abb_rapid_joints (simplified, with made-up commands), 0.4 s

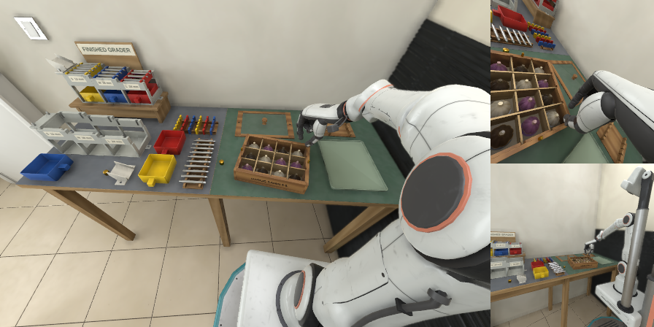R joints 13 0 114 32 55 -95, 585 16 114, 7 5 -100, 77 64 9, 7, tips 21 47 177, 22 87 178, 9 62 105, -14 57 93, -30 55 84. Torso joints 373. Base. Camera 17 168 614, 63 10 -77, 16 -99 0
MoveAbsJ [13.3,0.0,114.3,31.5,55.4,-94.7], v10, fine, tool0;
g_MoveTo 6.6;
Set_thumb [21.3,46.7,176.6];
Set_index [21.9,87.1,177.9];
Set_middle [9.2,62.2,105.2];
Set_ring [-13.9,57.0,93.5];
Set_little [-30.3,55.3,84.3];
Set_torso [372.6];
Set_base [0.0,0.0,0.0];

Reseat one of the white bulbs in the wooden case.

MoveAbsJ [14.0,0.3,115.5,32.6,54.7,-96.4], v40, fine, tool0;
g_MoveTo 0.0;
Set_thumb [21.7,54.9,173.6];
Set_index [23.4,77.4,175.0];
Set_middle [9.0,62.2,99.6];
Set_ring [-13.9,58.4,88.1];
Set_little [-30.3,55.9,80.2];
Set_base [-0.1,0.0,0.0];
